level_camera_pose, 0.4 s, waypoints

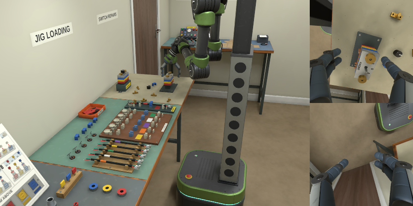R 421 565 2256, 0 100 0, -55 0 -84, 62, tips 0 -40 145, 12 39 146, -12 39 147. L 97 627 1856, 0 100 0, -99 0 11, 96, tips 0 57 145, 12 -56 147, -12 -55 147. Base. Camera 743, -1 41 91, 100 2 0
R605641814500600500445500416062t500500500i500500500m500500500 L524657714500600500401500511096t500500500i500500500m500500500 B500500500

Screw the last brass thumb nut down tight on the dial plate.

R605641814500600500445500416063m500501500 L520656714500600500402500478081t500492500i500508500m500508500
